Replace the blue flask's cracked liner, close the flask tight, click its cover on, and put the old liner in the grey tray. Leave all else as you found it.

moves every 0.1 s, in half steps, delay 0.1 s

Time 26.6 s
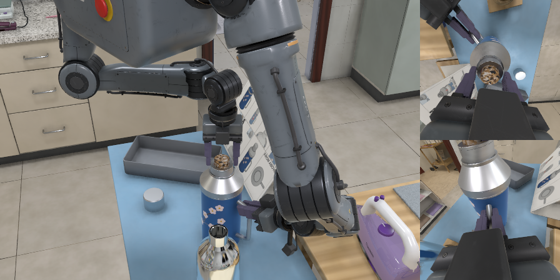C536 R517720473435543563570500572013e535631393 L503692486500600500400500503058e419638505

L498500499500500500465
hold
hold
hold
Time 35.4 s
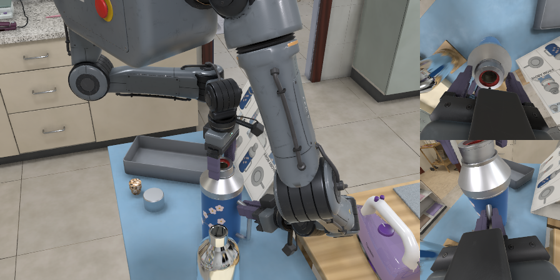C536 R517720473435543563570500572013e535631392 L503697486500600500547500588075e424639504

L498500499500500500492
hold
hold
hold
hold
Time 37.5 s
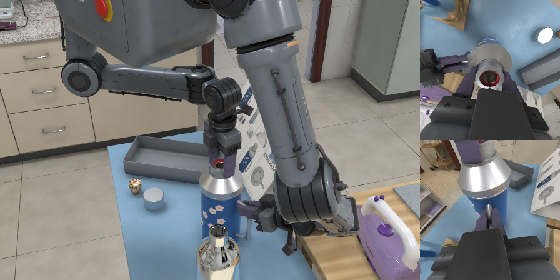C536 R517720473435543563570500572013e535631392 L503697485500600500439500579057e419639509

L500500500500400500500
L500500500500400500500
L500500500500400500500
L500500500500400500500
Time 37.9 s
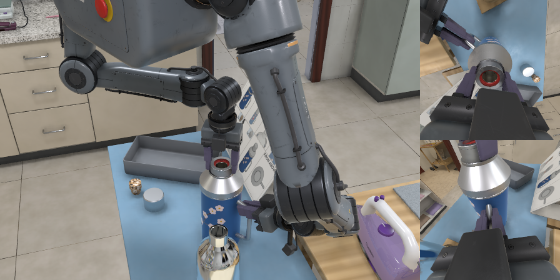C536 R517720473435543563570500572013e535631392 L503697485500600500401500514057e417639512

L500500500500400500500
L500500500500400500500
L500500500500400500500
L500500500500400500500
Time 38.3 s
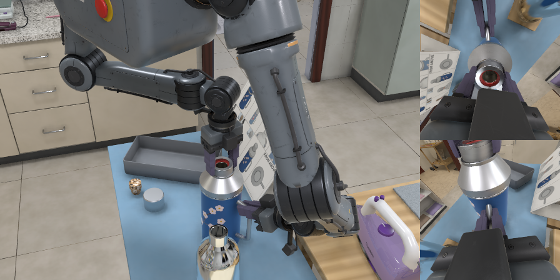C536 R517720473435543563570500572013e535631392 L503697485500600500419500441057e417639515

L500500500500400500500
L500500500500400500500
L500500500500400500500
L500500500500400500500
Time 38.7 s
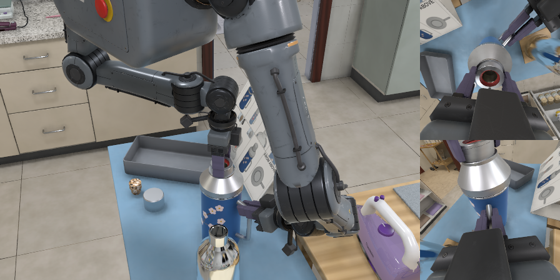C536 R517720473435543563570500572013e535631392 L503696485500600500493500400057e419639518

L500500500500400500500
L500500500500400500500e525500509
L500500500500400500500
L500500500500398500500
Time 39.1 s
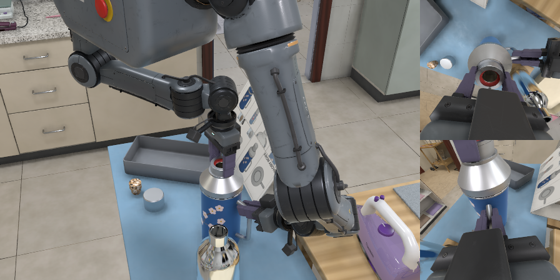C536 R517720473435543563570500572013e535631393 L503696485500600500557500418057e422639520

L500500500500400500500
L500500500500400500500
L500500500500400500500
L500500500500400500500
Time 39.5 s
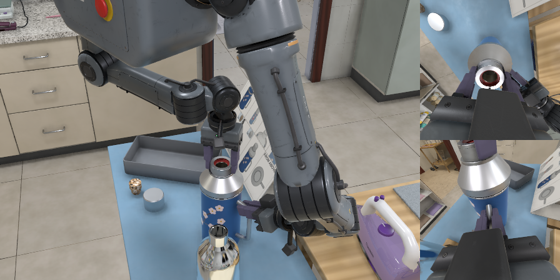C536 R517720473435543563570500572013e535631393 L503696485500600500600500490057e429639522

L500500500500400500500e512500503
L500500500500400500500e500500500
L500500500500400500500e500500500
L500500500500400500500e500500500
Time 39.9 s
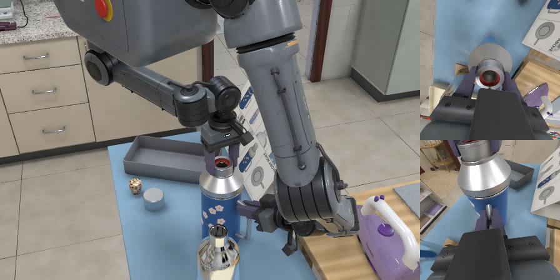C536 R517720473435543563570500572013e535631393 L503696485500600500584500555057e431639522

L500500500500398500500e500500500
L500500500500398500500
L500500500500400500500e506500502
L500500500500422500511
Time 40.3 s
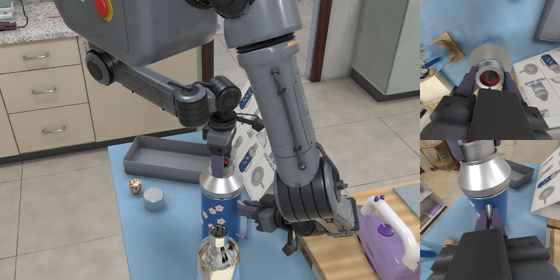C536 R517720473435543563570500572013e535631393 L503696485500600500522500598057e432639522

L498500499500462500500
hold
hold
L500500500500526500500
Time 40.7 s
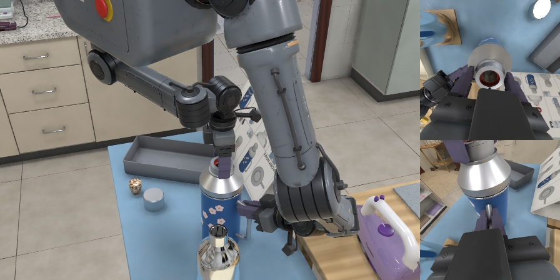C536 R517720473435543563570500572013e535631393 L503696485500600500486500599068e433639523

L500500500500568500500
L500500500500596500500
L502500501498606499500
L500500500498608499500
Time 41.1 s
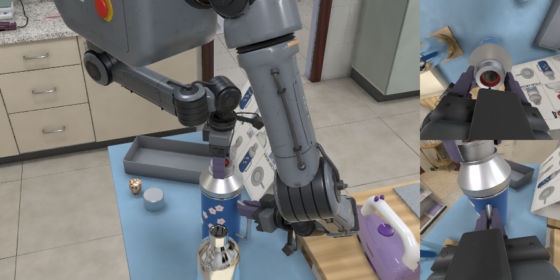C536 R517720473435543563570500572013e535631393 L503696485499600500530500596068e430639522

L500500500500606500500
L502500501501606498500
L500500500498604499500
L498500499500604500500
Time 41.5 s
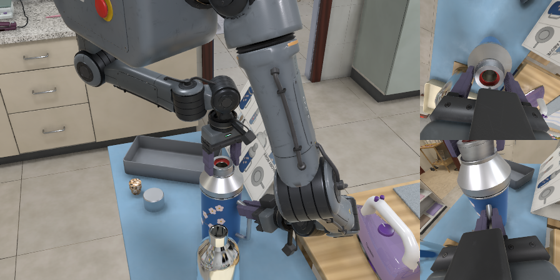C536 R517720473435543563570500572013e535631393 L503696486500600501590500543068e424639521

L500500500500606500500
L499500502500606500500
L500500500500604500500
L500500500500604500500
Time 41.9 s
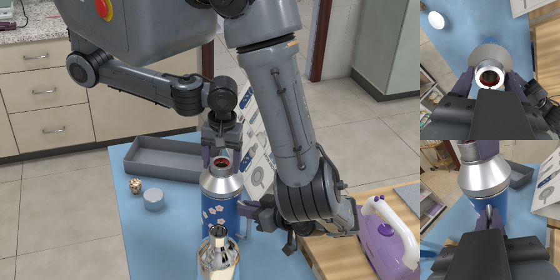C536 R517720473435543563570500572013e535631393 L503696485500600500593500464068e420639519

L501498498500606500500
L500498500499606502500
L500500500499604502500
L500502500500604500500
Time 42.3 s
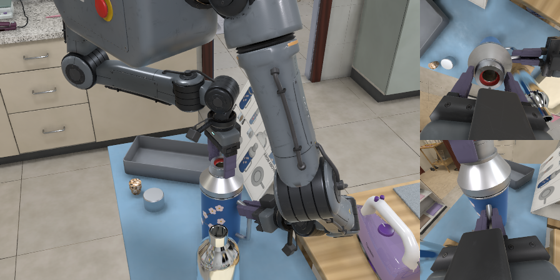C536 R517720473435543563570500572013e535631393 L503696485500600500538500408068e418638516

L500500500500606500500
L502500501500606500500
L500500500500604500500
L500500500500604500500
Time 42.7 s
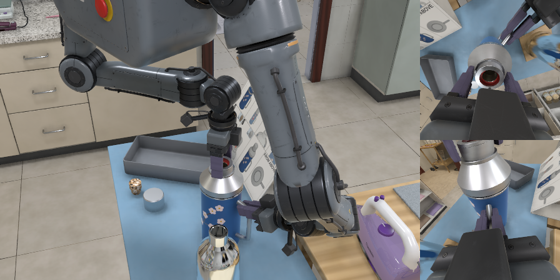C536 R517720473435543563570500572013e535631393 L503696485500600500459500409068e417639513

L500500500500606500500
L500500500500606500500
L500500500500604500500
L500500500500604500500
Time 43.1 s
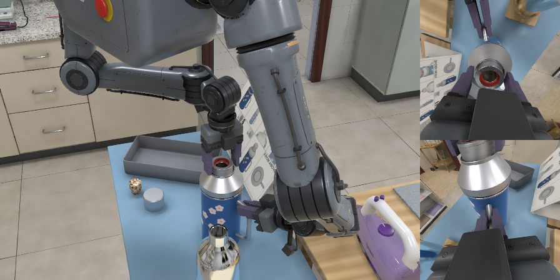C536 R517720473435543563570500572013e535631393 L503696485501600500406500467068e418639510

L500500500502606501500
L499500502502606501500
L500500500499606502500
L500500500499604502500
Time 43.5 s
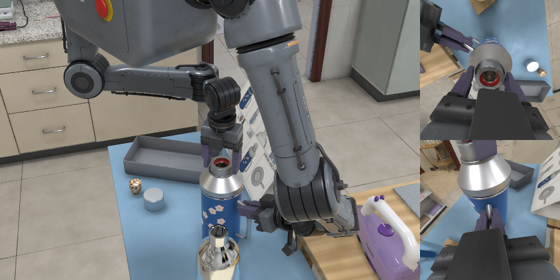C536 R517720473435543563570500572013e535631393 L503696485500600500411500546068e422639506

L500500500500604500500e513500484
L500500500500606500500e503500499
L500500500500606500500e499500502
L502500501500606500500e500500500
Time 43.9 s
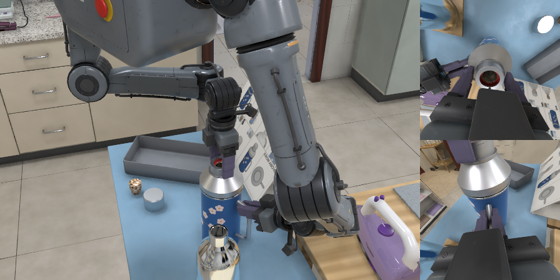C536 R517720473435543563570500572013e535631393 L503696485500600500482500598068e424639502

L502500501500606500500e501500498
L500500500500582500500
L498500499500538500500
hold
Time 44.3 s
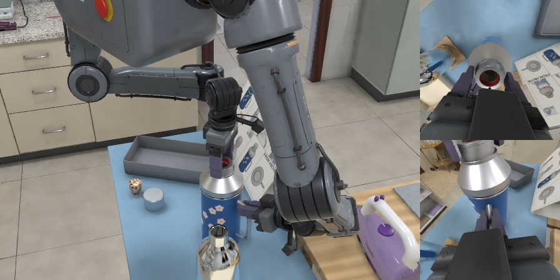C536 R517720473435543563570500572013e535631393 L503696485500600500547500588068e425639501

L500500500500500500500
L502500501500500500475
hold
hold
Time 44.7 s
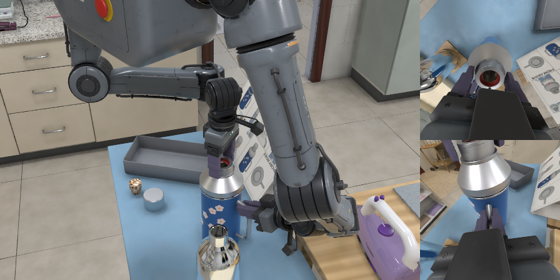C536 R517720473435543563570500572013e535631393 L503696485500600500548500588068e425639501

hold
hold
hold
hold
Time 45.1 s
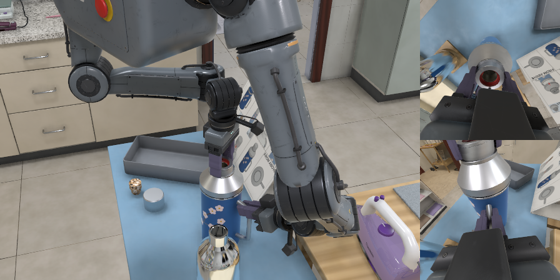C536 R517720473435543563570500572013e535631393 L503696485500600500548500588057e425639501

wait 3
L500498500500456500500
L500498500500410500500
L500498500500396500500
L500498500500396500500
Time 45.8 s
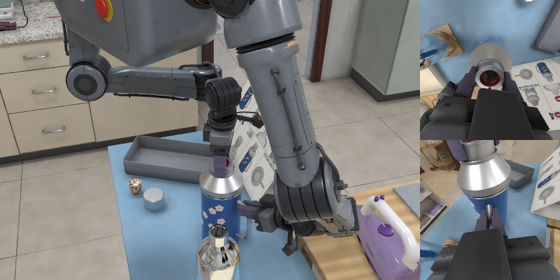C536 R517720473435543563570500572013e535631393 L503696485500600500506500600057e423639503

L500498500500396500500
L500498500500396500500
L500498500500396500500
L500498500500396500500
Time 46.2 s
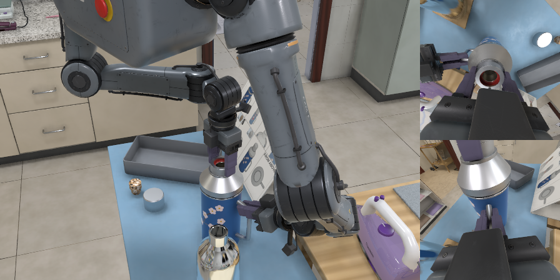C536 R517720473435543563570500572013e535631393 L503696485500600500433500574057e419639507

L498498499500396500500
L500498500500396500500
L500498500500396500500
L500498500500396500500
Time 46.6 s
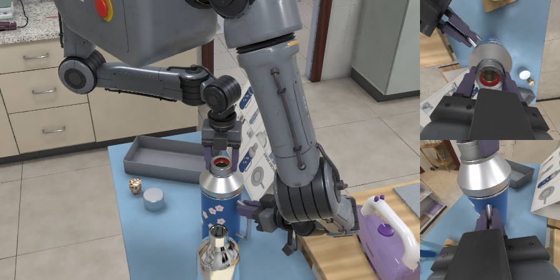C536 R517720473435543563570500572013e535631393 L503696485500600500400500493057e417639512

L500496500500396500500
L501496498500396500500
L501496498500398500500
L500496500500396500500
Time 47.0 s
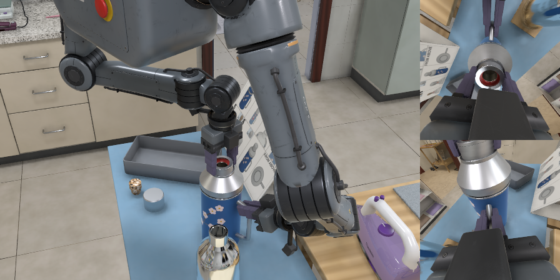C536 R517720473435543563570500572013e535631393 L503696485500600500428500430057e417638515

L500496500500396500500
L500496500500396500500
L500496500500396500500
L500496500500396500500
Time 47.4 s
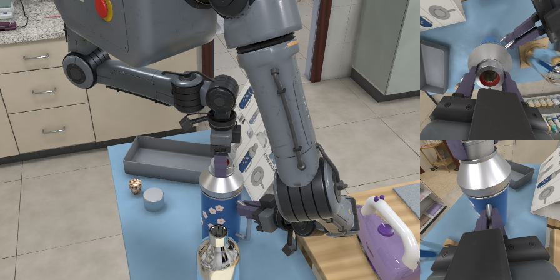C536 R517720473435543563570500572013e535631393 L503696485500600500500500400057e419639518

L500496500500396500500
L500496500500396500500
L500496500500396500500e526502512
L500496500500396500500
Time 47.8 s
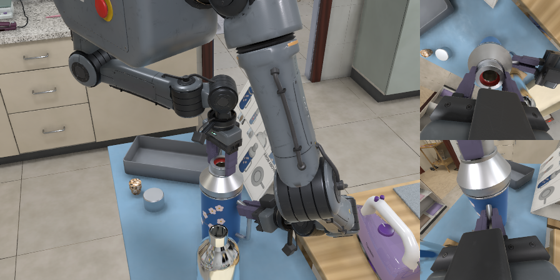C536 R517720473435543563570500572013e535631393 L503696485500600500579500438057e423639521

L500496500500398500500
L500496500498396499500
L500496500500396500500
L501496498500396500500
